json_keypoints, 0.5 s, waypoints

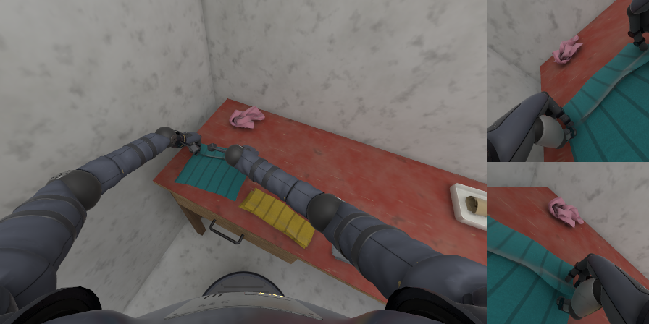R 606 -3 817, 1 0 -100, 92 -39 1, 17, tips 15 25 124, 15 69 126, 6 44 74, -10 40 66, -22 39 60. L 675 207 816, 2 0 -100, -90 44 -2, 0, tips 15 -38 125, 17 -52 126, 7 -45 63, -10 -42 56, -22 -42 51. Base. Head 0 54. Camera 122 0 1506, 58 0 -81, 0 -100 0
{"right": {"points": [605.1, -3.3, 937.1, 589.3, 3.7, 817.0, 623.2, -10.5, 817.3], "thumb": [15.2, 24.7, 124.3], "index": [15.0, 69.4, 125.7], "middle": [6.3, 43.6, 73.9], "ring": [-10.0, 40.5, 66.3], "little": [-21.7, 39.2, 59.8]}, "left": {"points": [672.9, 207.7, 935.6, 666.1, 211.6, 815.4, 684.1, 202.8, 815.8], "thumb": [15.3, -37.6, 124.7], "index": [16.5, -51.6, 125.7], "middle": [6.5, -45.2, 62.6], "ring": [-10.1, -42.4, 56.0], "little": [-21.8, -41.9, 51.2]}, "base": [0.0, 0.0, 0.000], "head": [0.001, 0.948]}

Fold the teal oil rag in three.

{"right": {"points": [605.3, -3.1, 936.1, 596.1, 1.1, 816.0, 616.6, -7.5, 816.2], "thumb": [15.4, 34.0, 124.4], "index": [16.3, 56.7, 125.8], "middle": [6.4, 43.8, 73.4], "ring": [-10.4, 40.5, 65.7], "little": [-21.3, 39.4, 59.3]}, "left": {"points": [672.4, 208.5, 931.4, 665.2, 212.6, 811.3, 683.2, 203.8, 811.6], "thumb": [19.2, -70.5, 109.0], "index": [23.6, -19.1, 107.5], "middle": [6.6, -44.4, 63.2], "ring": [-10.1, -42.4, 55.9], "little": [-21.5, -41.9, 51.3]}, "head": [-0.001, 0.948]}
